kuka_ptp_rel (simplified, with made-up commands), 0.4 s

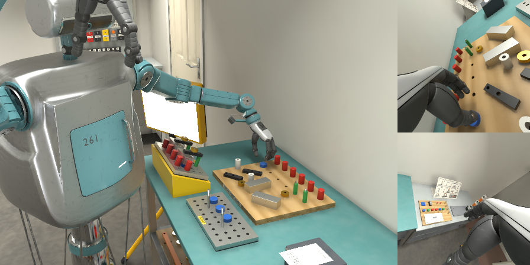R joints 126 40 -61 77 81 -115 34, 452 -281 661, 0 0 -100, 100 0 0, 96, tips 15 -12 123, 21 106 124, 4 106 125. L joints -21 61 27 61 100 -57 -63, 300 664 81, 0 -1 -100, -98 18 0, 38, tips 15 -21 125, 24 -73 126, 7 -73 125. Torso joints 441. Base. Camera 896 -704 767, -51 78 -37, 84 54 -2

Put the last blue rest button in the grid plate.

R: PTP_REL {A1 0.02, A2 0.04, A3 0.02, A4 0.08, A5 0.03, A6 -0.04, A7 0.05}
L: PTP_REL {A1 9.93, A2 -0.98, A3 -5.50, A4 -11.75, A5 0.31, A6 -0.95, A7 -7.33}
L: GRIP(37.6)
